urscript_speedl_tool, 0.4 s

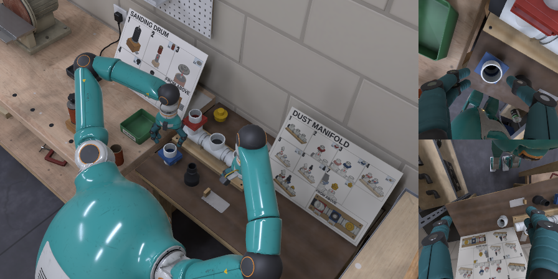R 139 1140 772, 0 100 0, -62 0 78, 126, tips 0 -75 146, 12 74 147, -12 74 147. L -91 1366 1145, -3 100 1, 96 3 -29, 64, tips 0 41 145, 12 -39 147, -12 -40 147. Base. Camera 1478, 3 76 65, 100 -4 0

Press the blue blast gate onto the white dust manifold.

speedl(in_tool([0.000, 0.000, 0.000, 0.00, 0.00, 0.00]), a=5) # right
rq_move(0) # right
set_thumb([0.000, 0.000, 0.000]) # right
set_index([0.000, 0.000, 0.000]) # right
set_middle([0.000, 0.000, 0.000]) # right
speedl(in_tool([-0.009, 0.015, 0.052, 0.00, 0.00, 0.02]), a=5) # left
rq_move(125) # left
set_thumb([0.000, 0.000, 0.000]) # left
set_index([0.000, 0.000, 0.000]) # left
set_middle([0.000, 0.000, 0.000]) # left
set_base([0.000, 0.000, 0.000])
